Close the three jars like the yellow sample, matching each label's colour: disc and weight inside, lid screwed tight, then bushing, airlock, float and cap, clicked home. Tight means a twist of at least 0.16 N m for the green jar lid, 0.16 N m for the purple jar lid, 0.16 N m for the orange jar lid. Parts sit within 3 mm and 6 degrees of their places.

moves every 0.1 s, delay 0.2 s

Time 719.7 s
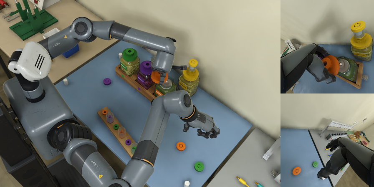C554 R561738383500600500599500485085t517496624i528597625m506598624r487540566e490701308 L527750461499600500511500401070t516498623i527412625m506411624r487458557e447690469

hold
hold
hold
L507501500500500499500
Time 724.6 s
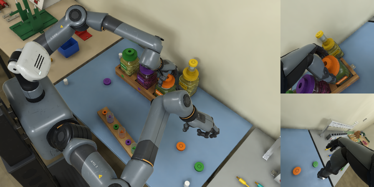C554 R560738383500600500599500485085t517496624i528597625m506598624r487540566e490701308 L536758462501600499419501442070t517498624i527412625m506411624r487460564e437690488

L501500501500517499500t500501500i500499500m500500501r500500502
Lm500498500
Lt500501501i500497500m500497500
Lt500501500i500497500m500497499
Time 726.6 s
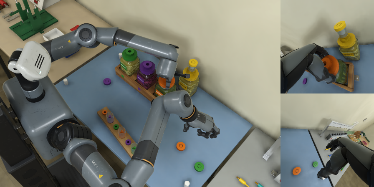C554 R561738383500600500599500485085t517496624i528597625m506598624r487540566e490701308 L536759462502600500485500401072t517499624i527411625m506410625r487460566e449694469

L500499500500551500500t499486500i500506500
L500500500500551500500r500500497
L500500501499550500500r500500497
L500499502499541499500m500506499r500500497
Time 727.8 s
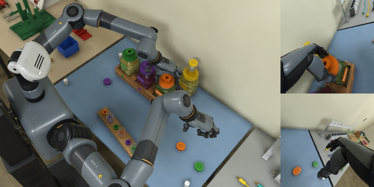C554 R560738383500600500599500485085t517496624i528597625m506598624r487540566e490701308 L536759461501600498400501492070t517498624i527412625m506411624r487459558e431698500

L501499501500499500500t500501500i500497500m500497500
Lt500501500i500497500m500497500
L500500500500492500500t500505500i501492500m500493500r500500502
L500500500500473500500t499505500r500500504
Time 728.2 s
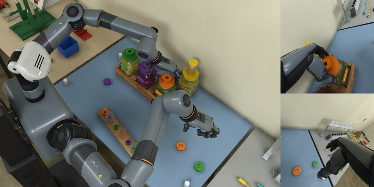C554 R560738383500600500599500485085t517496624i528597625m506598624r487540566e490701308 L536759462501600498400501491075t517501623i527410625m506409625r487460560e432698499

L500500499499458500500t500503500r500500505
L500499499500452500500t500499500r500500504
L500500500500449501500r500500503
L500500501500449500500
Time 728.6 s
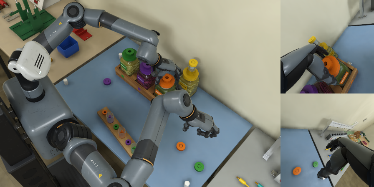C554 R560738383500600500599500485085t517496624i528597625m506598624r487540566e490701308 L536759462501600498410500457087t517506623i528403625m506403625r487460563e435692493

L499501501501449500500t500496500i500504500m500504500
L499501500501449501500t500494500i500505500m500505500r500500501
L499500499500455501500t500494500i500504500m500505500
L499501499500475500500t500495500i500504500m500505500
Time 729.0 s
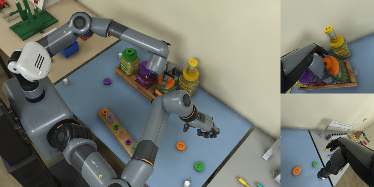C554 R560738383500600500599500485085t517496624i528597625m506598624r487540566e490701308 L536759462502600499465500406084t517504623i528404625m506403625r487460566e445691475

L499501500500499500500t500497500i500505500m500505500
L499500501500525500500t499500500m500501500
L499499500500544500500t500498500i500499500e479472536
L499499499500551500500t500491501i500501500m500502500r500500499
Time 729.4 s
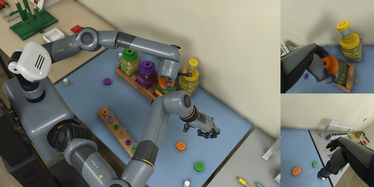C554 R561738383499600500599501485085t517496624i528597625m506598624r487540566e490701308 L536759462502600500502500400072t517498623i528409625m506409624r487460567e451698465

L500500500500551500500t500485501i500504501m500505500r500500497
L500500500500551500500t500485500i500506500m500507499
L500500501500551500500r500500497
L501500501500550499500m500507500r500500497
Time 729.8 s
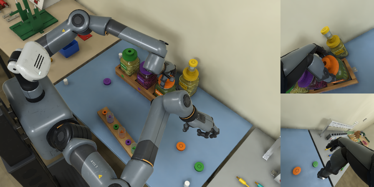C554 R560738383500600500599500485085t517496624i528597625m506598624r487540566e490701308 L536759461501600499437500422071t517497624i527410625m506409625r487460566e441689481

L501499501500545499500t500490500i500504500m500504500r500500498
L501499502500526499500t500497500i500501500m500501500r500500501
L502499502t500500501i500499500m500499500r500500502
Lt499500500i500498500m500498500
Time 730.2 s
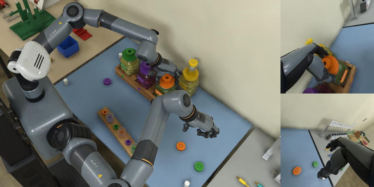C554 R560738383500600500599500485085t517496624i528597625m506598624r487540566e490701308 L536759461500600499401500484070t517497624i527411625m506410625r487460562e432696498

Lt499500500i500497500m500497500
Lt499500500i500496500m500496500
L501500501499495500500t499504500i501494500m500494500r500500501
L500500501499477500500t499504500r500500502
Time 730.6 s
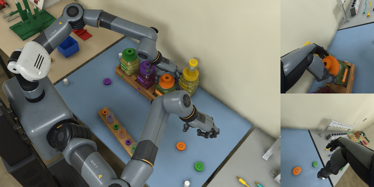C554 R560738383500600500599500485085t517496624i528597625m506598624r487540566e490701308 L536759461501600498400501491075t518500624i528409625m506408625r487460564e432698499

L500500500500460501500t499504500i500497500r500500502
L500500498500452501500t500501500e519477460
L500500499500450500500t500499500i500499500r500500501
L500500501501449500500
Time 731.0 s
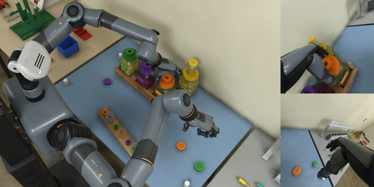C554 R560738383500600500599500485085t517496624i528597625m506598624r487540566e490701308 L536759462501600498412500452086t517506623i528403625m506402625r487460566e437690489

L499500501501449500500t500497500i500503500m500503500
L499500500500449500500t500495500i500505500m500505500
L499500499500452501500t500495500i500505500m500505500
L499501498500471501500t500495500i500505500m500505500
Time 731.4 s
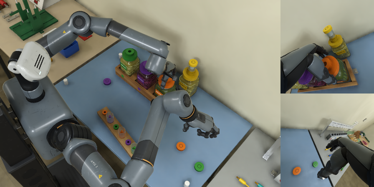C554 R560738383500600500599500485085t517496624i528597625m506598624r487540566e490701308 L536759462502600499461500408084t517503624i528403625m506403625r487460566e445690475

L499501499501494500500t500495500i500505500m500505500
L499500501501520500500t500495500i500505500m500501500
L499500501500541500500t500498500i500501500m500501500
L499500500500550500500t500492501i500502501m500503500r500500499
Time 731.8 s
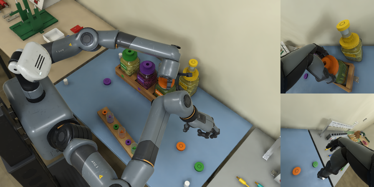C554 R561738383500600500599500485085t517496624i528597625m506598624r487540566e490701308 L536759462502600501500501400072t517498623i528410625m506408625r487460566e450695467

L500500500500551500500t500486501i500505501m500506500r500500497
L500500500500551500500t500485500i500506500
L500500500500552500500r500500497
L501500501500551500500r500500497
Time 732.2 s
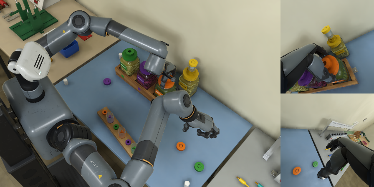C554 R560738383500600500599500485085t517496624i528597625m506598624r487540566e490701308 L536759462502600499440500420071t517498624i527411625m506409625r487460565e442689480

L501499501500547499500t500489500i500504500
L501499502500530499500t500496500i500501500m500502500r500500501
L502499502499511499500t500500501i500499500m500499500
Lt499501500i500499500m500498500
